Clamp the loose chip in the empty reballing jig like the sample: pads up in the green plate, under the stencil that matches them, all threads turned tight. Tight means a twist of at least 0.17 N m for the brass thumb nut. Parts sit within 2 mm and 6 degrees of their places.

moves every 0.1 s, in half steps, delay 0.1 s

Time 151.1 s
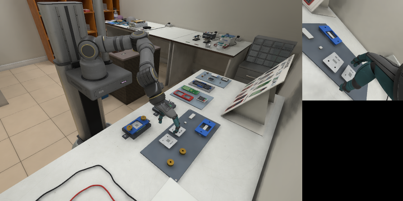C536 R521613361501600499575499434065t512501605i520578606m505578606e488555455

R498508447498504500500m500501500e500520457
R499506463498504500500e499512471
hold
hold
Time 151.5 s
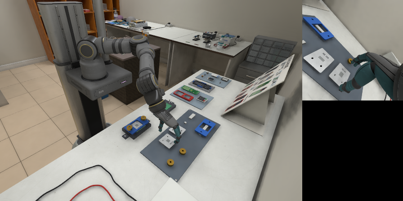C536 R521615352501600499573498431066t513500605i520579606m505578606e488558446

hold
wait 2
R502514502
R505526507500502500500
R507536507500504500500
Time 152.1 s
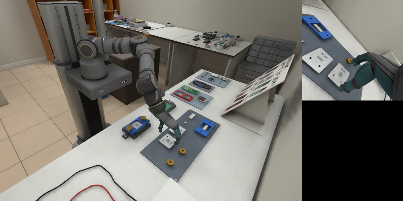C536 R521615352501600498573498431066t513500605i520579606m505579606e488559445

R505536507
R502530502
R500520500
R498512500
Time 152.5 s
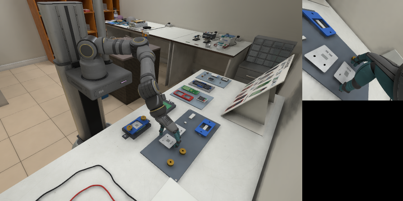C536 R522622353501600498571498430066t513500605i520579606m505579606e488561446

hold
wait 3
R500500498
R500502498
hold
